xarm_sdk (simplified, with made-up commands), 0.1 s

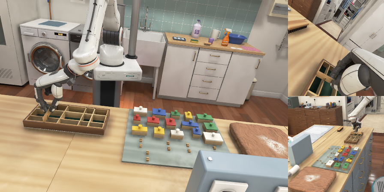R 519 -307 70, -5 -10 -99, -29 -95 11, 0, tips 21 57 176, 34 75 178, 9 77 177, -14 60 79, -31 59 72. Base. Camera 1316 -141 579, -84 26 -48, 23 96 12
arm.set_servo_cartesian([519.3, -307.2, 70.3, 173.8, 1.0, -16.9])
arm.set_gripper_position(0)
arm.move_thumb(20.8, 56.8, 176.3)
arm.move_index(33.7, 75.5, 178.2)
arm.move_middle(9.0, 77.3, 177.3)
arm.move_ring(-14.1, 60.4, 79.5)
arm.move_little(-30.9, 59.3, 72.2)
base.move(0.0, 0.0, 0.0)

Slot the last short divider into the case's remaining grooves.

arm.set_servo_cartesian([519.1, -304.1, 68.6, 174.1, -0.2, -19.0])
arm.set_gripper_position(1)
arm.move_thumb(24.0, 78.3, 168.8)
arm.move_index(31.2, 65.1, 174.1)
arm.move_middle(8.0, 66.2, 171.6)
arm.move_ring(-14.5, 60.1, 79.5)
arm.move_little(-30.3, 59.3, 72.1)
base.move(-0.2, -0.1, 0.0)
